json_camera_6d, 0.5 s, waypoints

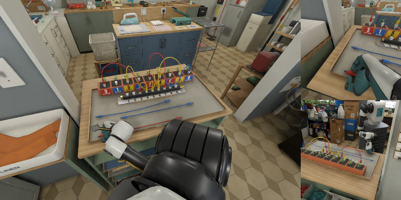R -257 195 679, -53 71 46, -27 -66 71, 11, tips 18 28 106, 18 65 108, 6 43 74, -10 40 66, -22 39 60. Base. Head -62 45. Camera 645, 2 -70 -71
{"arm": {"position": [-0.257, 0.195, 0.679], "rotation": [-0.806, -0.251, -0.535, -0.265, -0.655, 0.707], "gripper": 0.011, "thumb": [0.018, 0.028, 0.106], "index": [0.018, 0.065, 0.108], "middle": [0.006, 0.043, 0.074], "ring": [-0.010, 0.040, 0.066], "little": [-0.022, 0.039, 0.060]}, "base": [0.000, 0.000, 0.000], "head": [-1.078, 0.785]}

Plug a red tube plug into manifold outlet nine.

{"arm": {"position": [-0.257, 0.203, 0.688], "rotation": [-0.801, -0.257, -0.541, -0.266, -0.657, 0.706], "gripper": 0.011, "thumb": [0.018, 0.028, 0.106], "index": [0.018, 0.065, 0.108], "middle": [0.006, 0.043, 0.075], "ring": [-0.010, 0.040, 0.066], "little": [-0.021, 0.039, 0.060]}, "base": [0.000, 0.000, 0.001], "head": [-1.077, 0.785]}
